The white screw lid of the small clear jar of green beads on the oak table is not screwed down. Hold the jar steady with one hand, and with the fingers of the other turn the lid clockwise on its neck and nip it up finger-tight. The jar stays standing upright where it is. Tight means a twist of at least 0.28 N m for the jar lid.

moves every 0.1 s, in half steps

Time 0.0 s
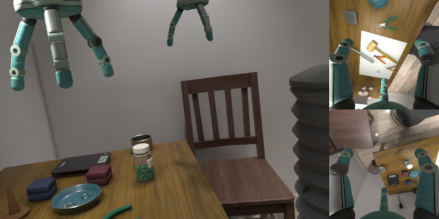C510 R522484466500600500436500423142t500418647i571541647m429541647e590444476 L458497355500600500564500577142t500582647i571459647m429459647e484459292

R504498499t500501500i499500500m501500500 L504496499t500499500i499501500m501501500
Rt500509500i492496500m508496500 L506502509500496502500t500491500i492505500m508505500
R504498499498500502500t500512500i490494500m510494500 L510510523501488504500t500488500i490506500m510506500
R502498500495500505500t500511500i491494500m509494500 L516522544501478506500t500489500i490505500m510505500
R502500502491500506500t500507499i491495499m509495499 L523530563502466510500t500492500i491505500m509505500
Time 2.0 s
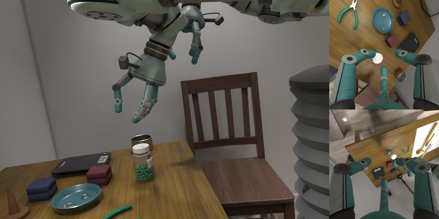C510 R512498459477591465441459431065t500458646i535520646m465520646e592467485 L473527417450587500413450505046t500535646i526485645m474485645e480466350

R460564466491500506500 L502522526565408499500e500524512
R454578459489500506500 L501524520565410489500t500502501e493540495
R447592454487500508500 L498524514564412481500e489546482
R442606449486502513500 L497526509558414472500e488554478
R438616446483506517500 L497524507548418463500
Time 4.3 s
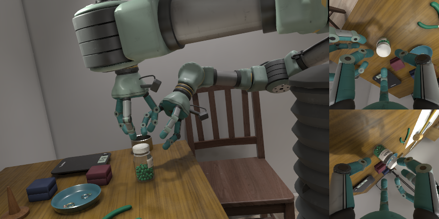C510 R485550435446562443458421455067t500458646i536521646m464521646e587522471 L473539422500600500485500401056t500536646i531482646m469482646e480484352

hold
hold
hold
R494516489 L504514499
R486534478498500500500 L506530499
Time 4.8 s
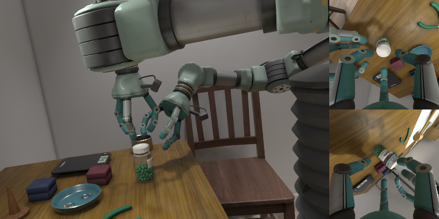C510 R484551435446562443458421455067t500458646i536521646m464521646e587522471 L473540422500600500485500401056t500536646i531482646m469482646e480484352

R478546467 L508544499
R473542464 L506542499t500496500i497502500m503502500
R474534466 L504536499t500495500i496502500m504502500
R476528468 L504528499t500495500m504502500
R481522473 L504518499t500495500i496502500m504502500
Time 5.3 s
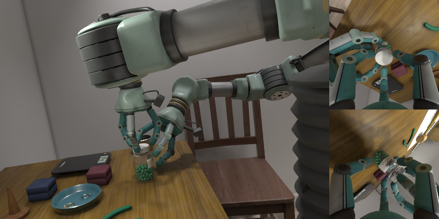C510 R478560427446561442458421456067t500458646i536521646m464521646e581526464 L473549422500600500485500401047t500531646i527484646m473484646e480490351

R484516478t500504500i497498500m503498500 L504512499t500495500i497502500m503502500
R489508486t500505500i496498500m504498500 Lt500495500i497502500m503502500
R494504491i496498500m504498500 L502502500t500501500i497502500m503502500
Rt500505500i496498500m504498500 Li501500500m501501500
R502500498t500505500i496497500m504497500 Lt500492497i492505497m508505497
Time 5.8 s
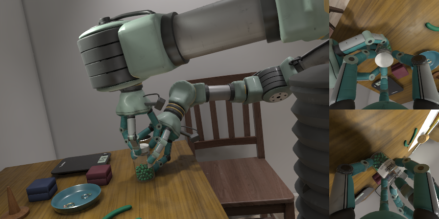C510 R476562425446561442458421456057t500464646i532519646m468519646e579527460 L473550422500600500485500401042t500529647i525486646m476486646e480492352

R502500500t500505500i501500500m501499500 Lt500483494i482510492m518510492
R502502500t500505500i501500500m499500500 Lt500478491i475514487m524514487
R502502500498500502500t500503499i495497499m505497499
R502500498495500505500t500509497i483490495m516491495
Rt500506498i486492496m514493496
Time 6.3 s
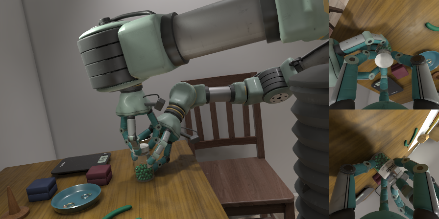C510 R476563425445560441459420457051t500470646i531517646m470517646e579528460 L473551422500600500485500401037t500526646i523486646m478486646e480492352

R504498499497500505500t500506498i486493496
Rt500507498i485493495m515493495
Rt500508498i484493495m516493495
Rt500508497i483492494m517492494
R502498498500500500500t500509497i481492494m518492494 L502496500500504500500t500477489i473517484m527517484
Rt500510497i480491493m520491493 L502502500500522500500t500473486i468520479m532519479
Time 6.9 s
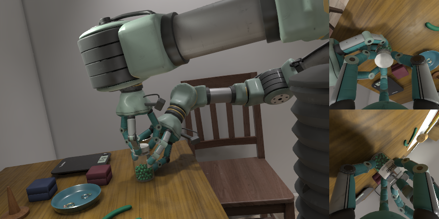C510 R476563425445559441460419457050t500471645i530518646m470517646e580528460 L473551422500600500483500401036t500526646i523486646m478486645e480492352

L502508500500548500500t500472486i467520478m532520478
Rt500511497i478490492m522491492 L504512499500576500500m533520478
Rt500512496i477489491m524490491 L504514499500596500500
L502514500500606500500
Rt500513495i475488489m526490489 L502514500500608500500
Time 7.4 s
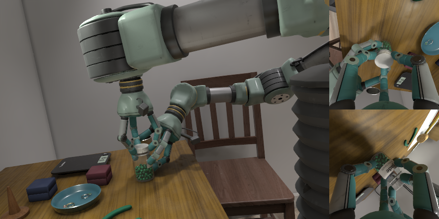C510 R476563425445559441460419457049t500471645i530517646m469517646e579528460 L473551422499600500430500429036t500526646i522486645m478487645e480489352

Rt500514495i474488489m527489489 L502514498500608500500
Ri473487488m529489488 L504514497500608500500
Rt500515494 L504514497500608498500
L504514499498608498500i469521479m533519478
L504514499498608498500
